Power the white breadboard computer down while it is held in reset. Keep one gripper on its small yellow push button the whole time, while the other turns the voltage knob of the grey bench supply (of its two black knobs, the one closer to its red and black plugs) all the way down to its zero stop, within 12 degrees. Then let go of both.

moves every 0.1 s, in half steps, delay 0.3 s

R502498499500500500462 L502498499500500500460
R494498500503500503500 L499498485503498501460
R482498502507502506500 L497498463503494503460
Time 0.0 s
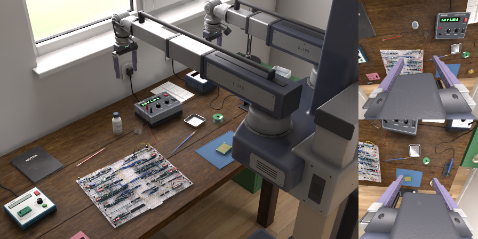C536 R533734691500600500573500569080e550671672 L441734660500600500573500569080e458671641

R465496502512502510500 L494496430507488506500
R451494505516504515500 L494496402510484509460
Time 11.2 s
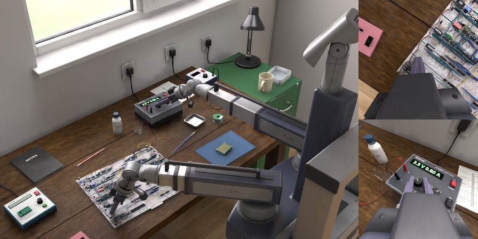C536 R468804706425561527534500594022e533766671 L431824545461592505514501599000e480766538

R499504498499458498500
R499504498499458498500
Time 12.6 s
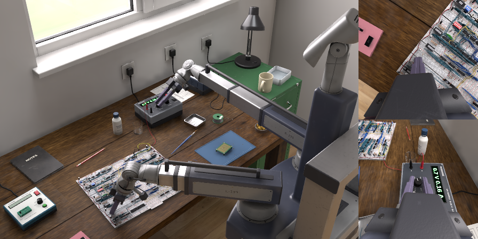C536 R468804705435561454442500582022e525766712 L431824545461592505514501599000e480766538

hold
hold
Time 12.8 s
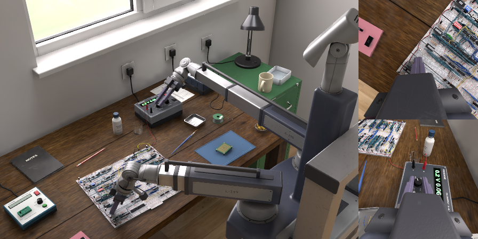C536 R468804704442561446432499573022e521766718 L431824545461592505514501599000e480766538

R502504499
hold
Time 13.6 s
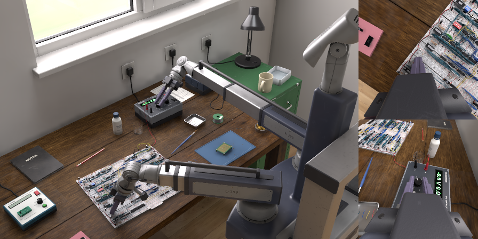C536 R469804704446560441426500567022e518766722 L432824545459591506514500599000e481767538

L502478499504500516540
L502486499502500510540
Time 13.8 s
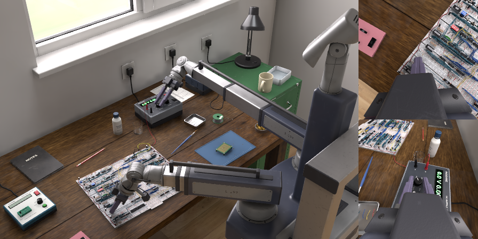C536 R469805704447561441426500567030e518767722 L431822545453588506514500599000e484767537

L500492500501500504537
hold
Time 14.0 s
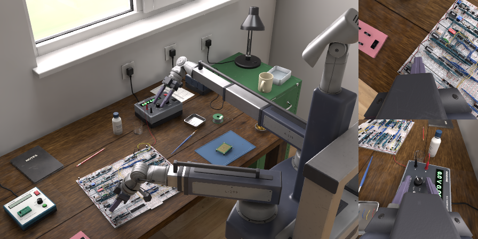C536 R469805704447561441426500567042e517767722 L431820545448585507514500599000e488767537

hold
hold
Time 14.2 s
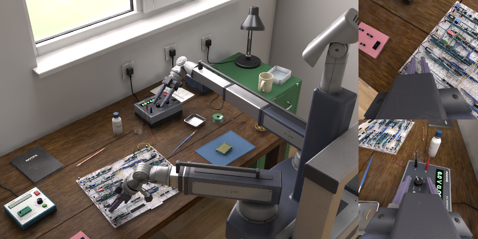C536 R469805704447561441425500567042e517767722 L431819545445583508514500599018e490767536

hold
hold
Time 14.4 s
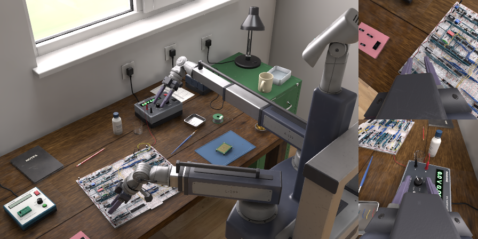C536 R469805704448561441425500567042e517766722 L431819545445583508514500599036e490766536

hold
hold
R502496499
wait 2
R502494499 L502494499
R502484499e500486500 L502484499e500486500
R500466500e500470500 L500468500e500470500
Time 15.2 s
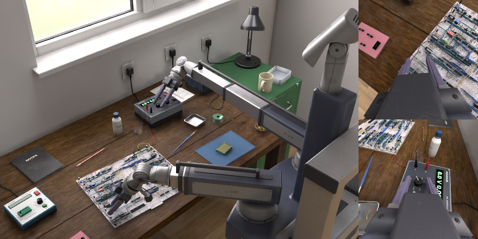C536 R469805704447561441425500567042e517766722 L431819545445583508514500599042e490766536

R500450500e501458502 L500450500e502458499
R500436500e501450504 L500436500e506450500
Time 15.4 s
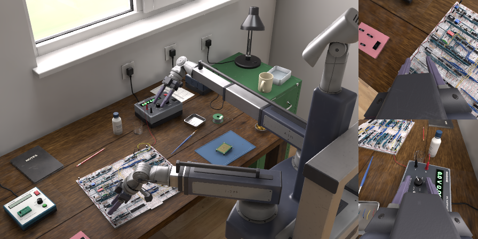C536 R469805704447561441425500567042e517766722 L431818545445583508514500599042e490766536

R502434499e504448505 L502434499e508448499
R502436499e503450503 L502436499e506450500
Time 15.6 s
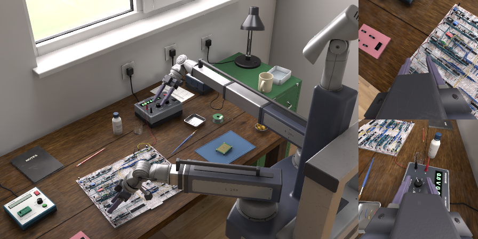C536 R469801704447561441425500567042e517764722 L431815545445583508514500599042e490764536

R502440499e501450502 L500440500e502450499
R500440500e501450502 L500438500e502450499
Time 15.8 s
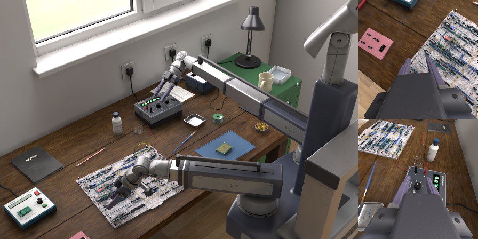C536 R469796704447560440425500567042e517759722 L431810545444583508514500599042e491759536

R501442502e501450502 L500440500e500450500
R500442500e501450502 L502440499e502450499
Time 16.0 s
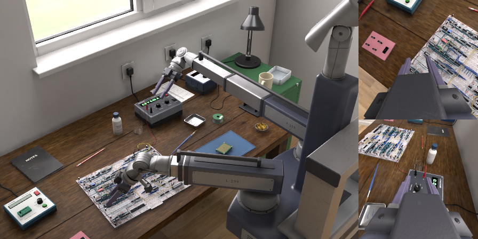C536 R469790704447560440425500567042e518754722 L431805545444582508514500599042e491754536

R502448499e499450498 L502448499e496450501
R502462499e497458497 L502460499e494458502
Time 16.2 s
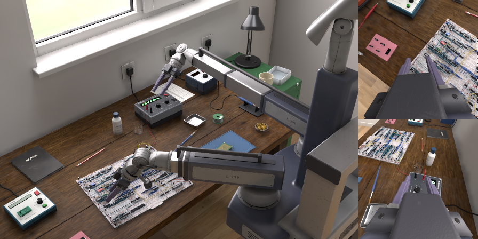C536 R469785704447560440425500567042e518749722 L431800545444582508514500599042e491749536

hold
hold
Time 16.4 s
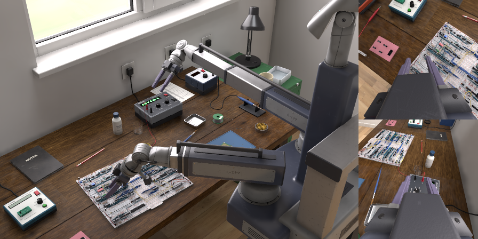C536 R469781704447560440425500567042e518744722 L431795545444582508514500599042e491744536

hold
hold
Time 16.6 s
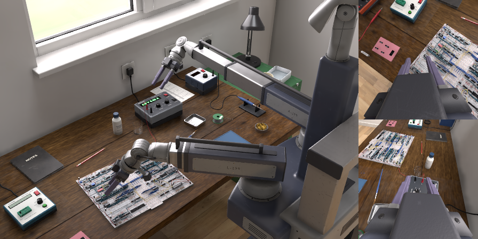C536 R469777704447561441425500567042e518739722 L431791545445583508514500599042e490739536

hold
hold
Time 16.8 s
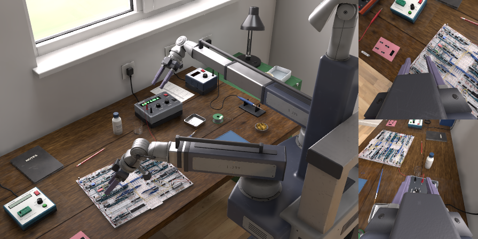C536 R469777704448561441425500567042e517739722 L431791545445583508514500599042e490739536

hold
hold
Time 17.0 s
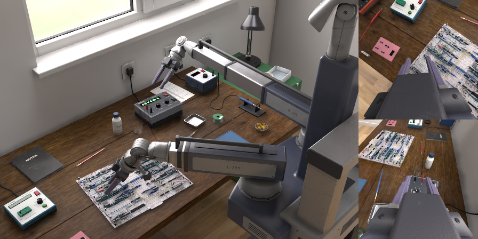C536 R469777704448561441425500567042e517739722 L431791545445583508514500599042e490739536

hold
hold
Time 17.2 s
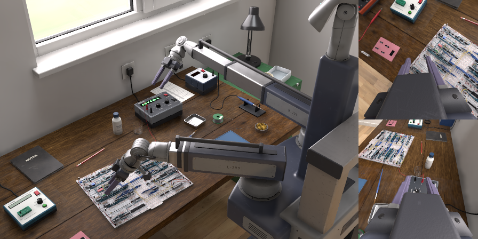C536 R469777704448561441425500567042e517739722 L431791545445583508514500599042e490739536

hold
hold
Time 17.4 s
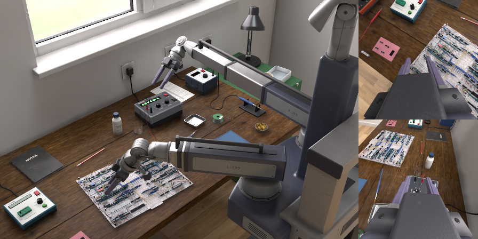C536 R469777704448561441425500567042e517739722 L431791545445583508514500599042e490739536

hold
hold
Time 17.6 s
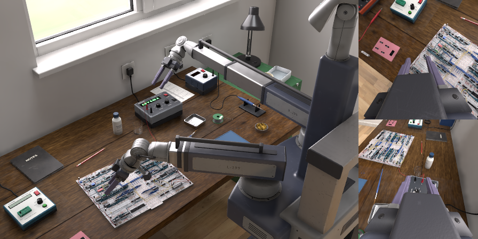C536 R469777704448561441425500567042e517739722 L431791545445583508514500599042e490739536

done
